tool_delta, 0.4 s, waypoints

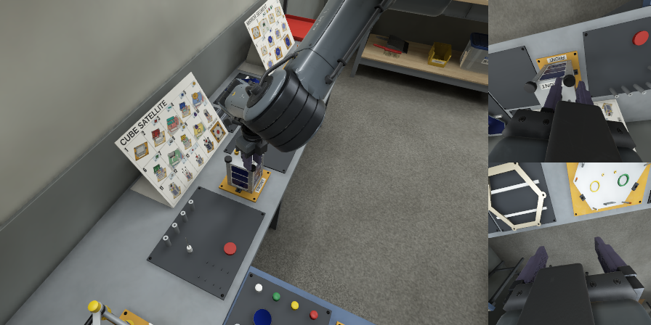R 420 584 1238, 0 100 0, 43 0 90, 94. L 28 693 588, 0 100 0, -74 0 -68, 30. Base. Camera 862, 0 76 65, 100 0 0

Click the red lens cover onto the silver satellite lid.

R500500501 L500500496500500398500 B500500500
